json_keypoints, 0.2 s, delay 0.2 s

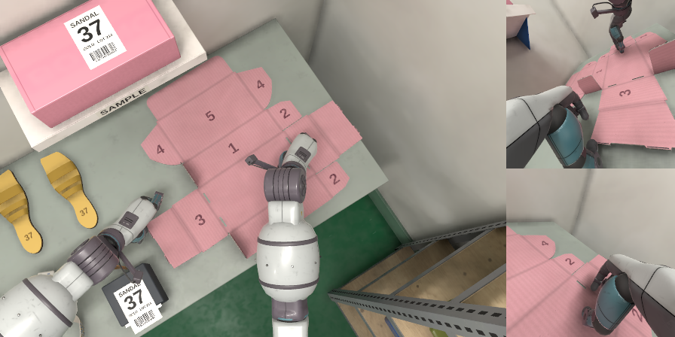R 630 -634 20, 15 3 -99, 36 -93 2, 21, tips 22 32 149, 23 92 149, 8 56 79. L 665 -213 22, 9 -7 -99, -58 81 -11, 28, tips 23 -24 134, 25 -91 135, 9 -55 93. Base. Camera 392 -375 1245, 21 -12 -97, -49 -87 0
{"right": {"points": [612.3, -638.2, 138.6, 622.7, -615.2, 19.5, 637.6, -653.5, 20.5], "thumb": [21.9, 32.0, 149.2], "index": [22.5, 91.5, 149.0], "middle": [8.4, 55.6, 79.1]}, "left": {"points": [654.1, -204.1, 140.7, 650.6, -193.5, 18.8, 678.7, -232.4, 24.2], "thumb": [23.3, -24.0, 134.0], "index": [24.7, -90.7, 134.6], "middle": [8.6, -54.7, 92.7]}, "base": [0.0, 0.0, 0.000]}

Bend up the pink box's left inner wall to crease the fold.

{"right": {"points": [611.9, -636.1, 112.1, 620.7, -611.1, -7.6, 638.8, -657.6, -5.5], "thumb": [22.0, 23.2, 152.3], "index": [22.5, 91.0, 149.0], "middle": [8.4, 55.6, 79.0]}, "left": {"points": [657.2, -224.1, 154.5, 657.2, -214.6, 33.8, 676.2, -241.0, 36.1], "thumb": [28.6, -29.5, 131.6], "index": [24.2, -90.6, 134.5], "middle": [7.8, -54.7, 92.8]}}
